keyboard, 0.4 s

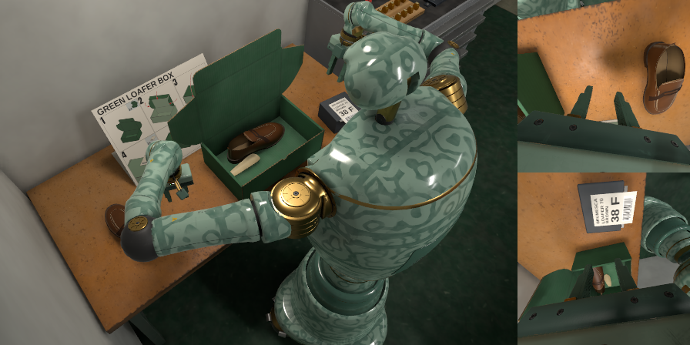R 248 948 1040, -23 95 -19, 64 0 -77, 39. L -257 1047 628, -1 100 2, -95 0 -30, 40. Base. Camera 1189, -1 83 56, 100 1 0

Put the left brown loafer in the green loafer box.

L> a61 f10 s62 q17 l1 z3
